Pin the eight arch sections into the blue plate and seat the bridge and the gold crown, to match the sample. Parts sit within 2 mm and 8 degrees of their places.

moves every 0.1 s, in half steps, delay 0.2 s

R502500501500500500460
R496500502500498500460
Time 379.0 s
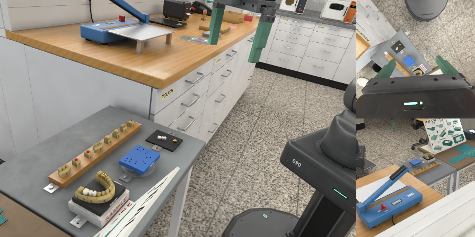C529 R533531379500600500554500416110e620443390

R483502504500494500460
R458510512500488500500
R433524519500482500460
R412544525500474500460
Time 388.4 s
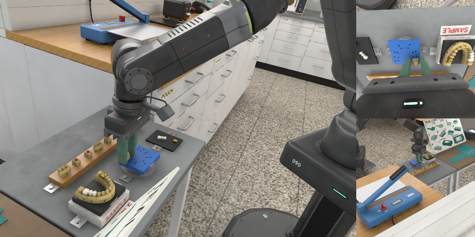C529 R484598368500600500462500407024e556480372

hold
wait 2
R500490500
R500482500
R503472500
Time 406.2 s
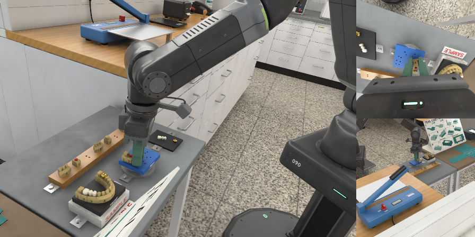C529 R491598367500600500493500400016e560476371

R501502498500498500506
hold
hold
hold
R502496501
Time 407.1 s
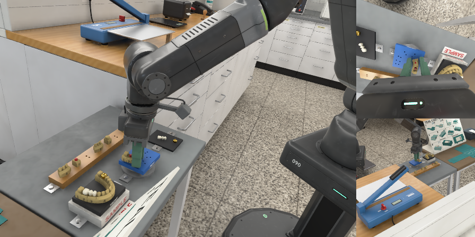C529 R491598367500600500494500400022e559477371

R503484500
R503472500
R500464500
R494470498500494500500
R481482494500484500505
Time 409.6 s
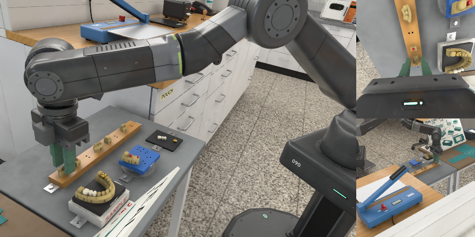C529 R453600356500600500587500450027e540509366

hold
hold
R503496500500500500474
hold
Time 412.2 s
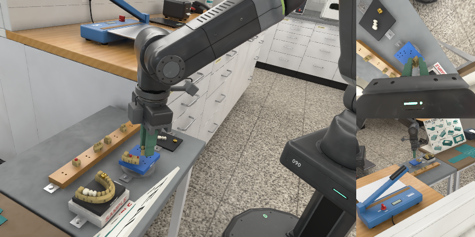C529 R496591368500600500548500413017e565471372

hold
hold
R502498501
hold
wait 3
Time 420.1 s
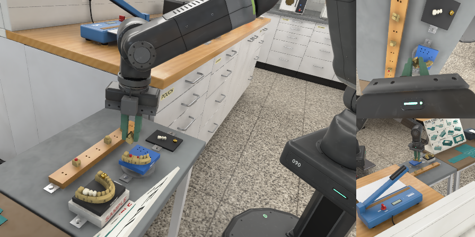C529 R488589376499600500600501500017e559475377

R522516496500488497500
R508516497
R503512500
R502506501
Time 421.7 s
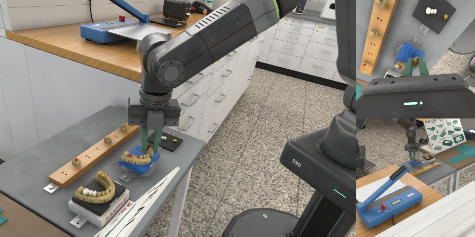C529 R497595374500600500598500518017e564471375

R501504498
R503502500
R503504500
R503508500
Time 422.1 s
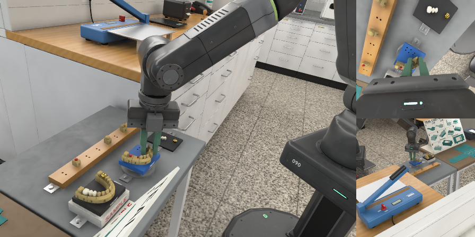C529 R497596373500600500598500518017e563472375

R503510500
R503510500
hold
hold
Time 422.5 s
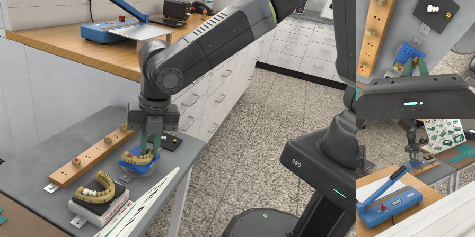C529 R497598373500600500598500518017e562473374

R503502500500500500510
R503502500500500500506
hold
R500500500
hold
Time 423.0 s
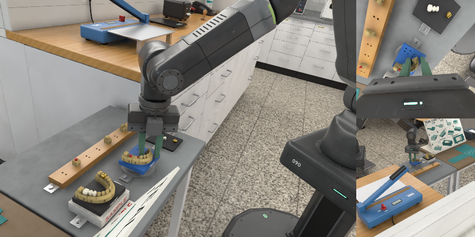C529 R497598373500600500598500518027e562473374

hold
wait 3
R503490500
R503482500
R503472500
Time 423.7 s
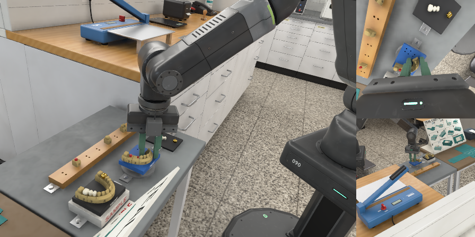C529 R497598373500600500598500518023e562473374

R500464503500502500500
R493470515500510500500
R480480533500522500503
R458490567500544500500
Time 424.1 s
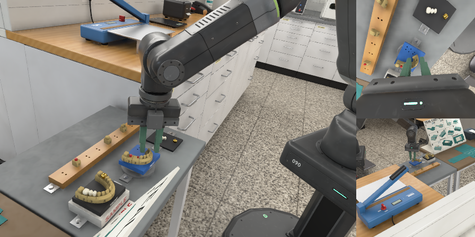C529 R497593374500600500598500518023e564471375

R439496595500564500500
R431514610500572500500
R435528605500570500500
R452524577500552500500
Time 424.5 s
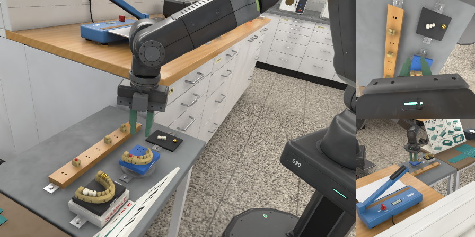C529 R488590387500600500599500486026e560473382

R471512546500532503500
R489502519500514503500
R499498504502504501500
hold
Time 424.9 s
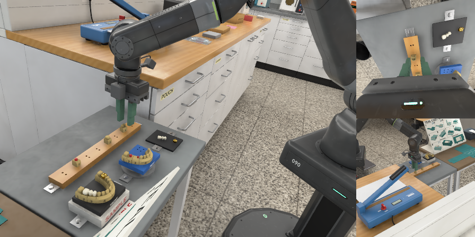C529 R477595405500600500585500448026e551482391

hold
hold
hold
R503510500
R503522500
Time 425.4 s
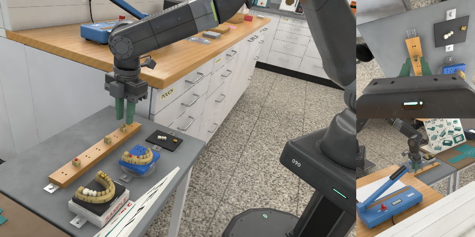C529 R476595406500600500584500446026e551483392

R503526500
R503522500
R503516500
R501508498
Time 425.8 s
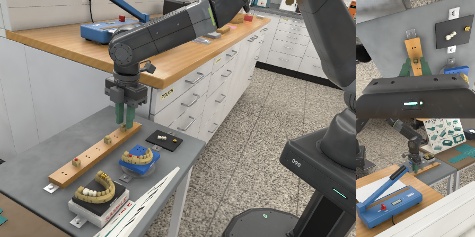C529 R476599406500600500585500447026e549485392

R501502498
hold
R503498500500500500474
hold
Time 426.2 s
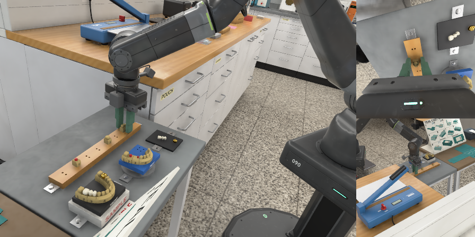C529 R476602405500600500585500447026e548486392

hold
hold
hold
hold
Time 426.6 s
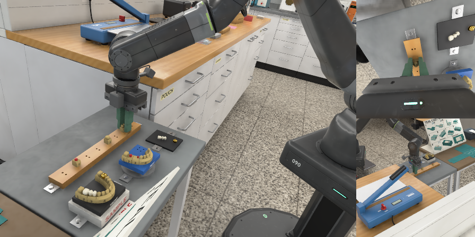C529 R476602405500600500585500447016e548486392

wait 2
R503492500
R503484500
R503476500
R501470498500498500500
R505464494500492500500
R510460488500484500500
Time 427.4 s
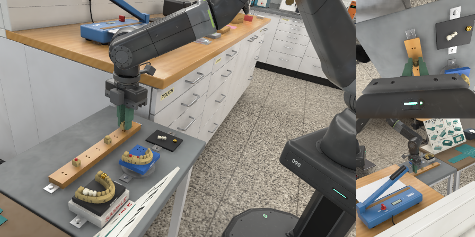C529 R476599406500600500585500447016e549485392

R518464476500468500500
R524470463500452500500
R531478455500440500500
R532484454500434500500
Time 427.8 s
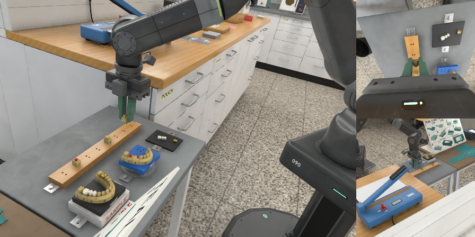C529 R478592403500600500591500459016e553480390

R533492452500434500500
R532496451498434499500
R532498451498434499500
R532498451500436500500
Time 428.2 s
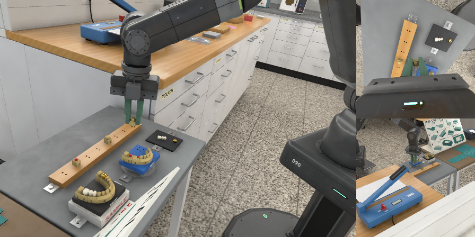C529 R484589393500600500600500506016e559474385

R532498457500438500500
R528498461499444502500
R521504470499462502500
R514512483500478500500
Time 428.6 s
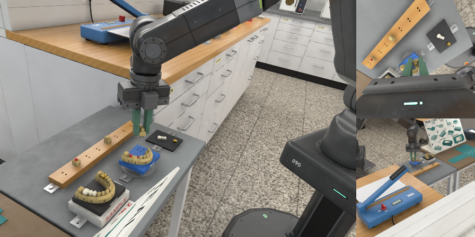C529 R491589382501600500585499553016e563471380

R507516492500490500500
R503516497
R503512500
R502506501500500500500
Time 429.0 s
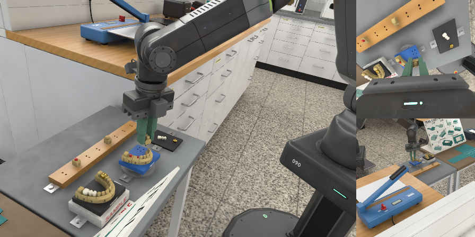C529 R494591378500600500572500569016e563471378

hold
hold
hold
hold
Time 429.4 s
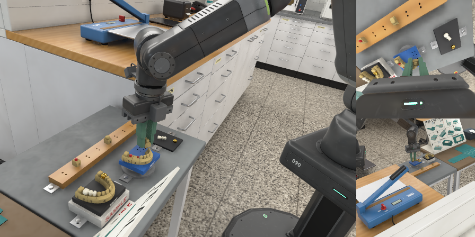C529 R494593378500600500572500569016e562472377

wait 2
R503504500
R504508498
R504508498
R503506500
R503504500
R504502498
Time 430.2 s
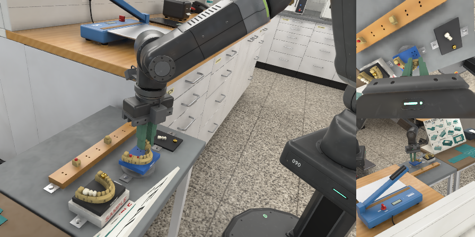C529 R494594378500600500572500569016e562472377

R503502497
R501502498
R503504500
R503508500
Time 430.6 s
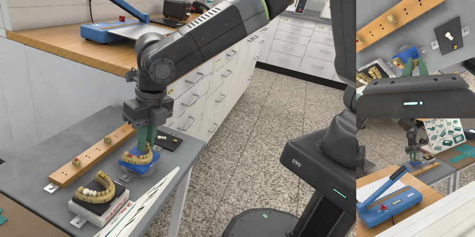C529 R494596377500600500572500569016e561473377

R503510500
R503510500
hold
hold
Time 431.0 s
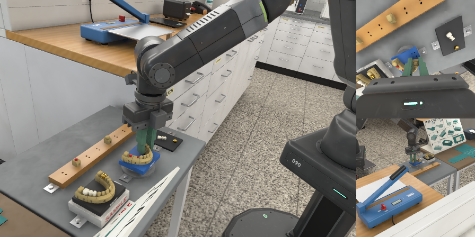C529 R494598377500600500572500569016e560474377

R503502500500500500510
R503502500500500500506
hold
hold
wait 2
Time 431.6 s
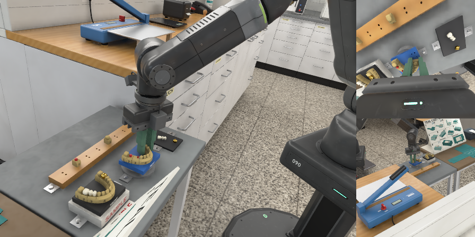C529 R494598377500600500572500569019e560474377

hold
hold
R501490498
R501482498
R502470501
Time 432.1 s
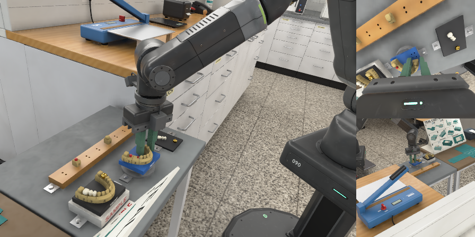C529 R494598377500600500572500569022e560474376

R500464500
R493470496500508500500
R482482493500520500505
R462490486500538500500
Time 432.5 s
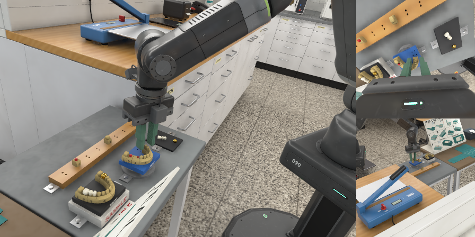C529 R494593377500600500572500569022e563472377

R442492479500554500500
R432496475500566500500
R426500473500574500500
R424508472500576500500
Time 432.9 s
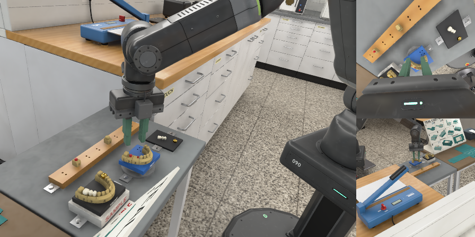C529 R486590374500600500588500547027e559475376

R424516472500574500500
R429520475502570501500
R437520478500562503500
R456514483499544502500
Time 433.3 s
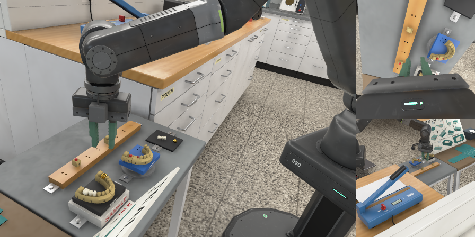C529 R469592368501600500600499492027e549488372

R475504489499526502500
R491500495499512502500
R498498499500504500500
hold
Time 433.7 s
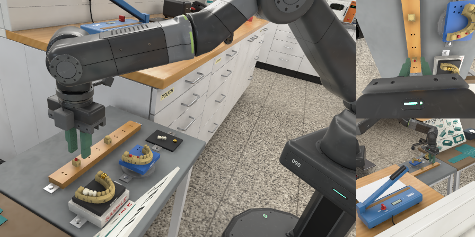C529 R458595365500600500591500458027e543499370

hold
R503510500
R504520498
R503524497
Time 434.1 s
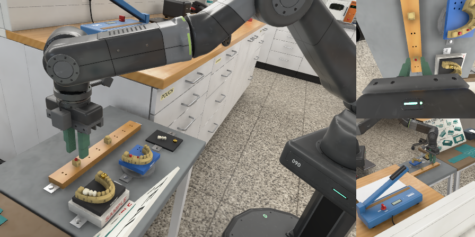C529 R457596365500600500590500457027e543500370

R501522498
R503516500
R503508500
R503502500
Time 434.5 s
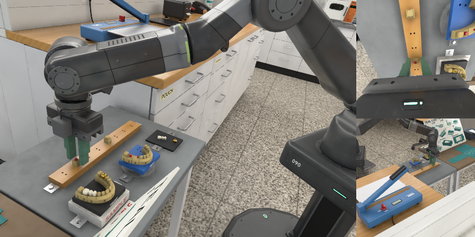C529 R457601364500600500590500457027e541503370

hold
hold
R502498501502500501474
hold
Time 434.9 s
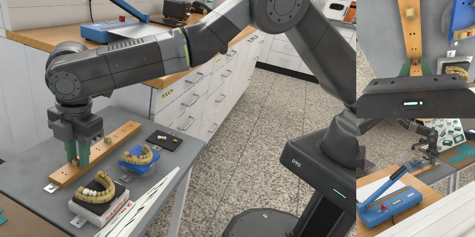C529 R458602365500600500590500457027e541503370

hold
hold
hold
hold
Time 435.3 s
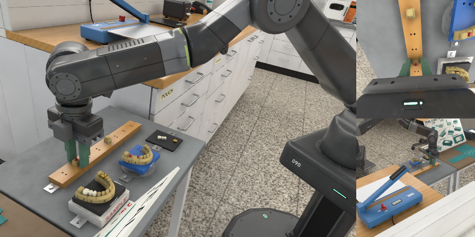C529 R457602365500600501590500457027e541503370

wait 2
R503492500
R503484500
R501476498
R504470498
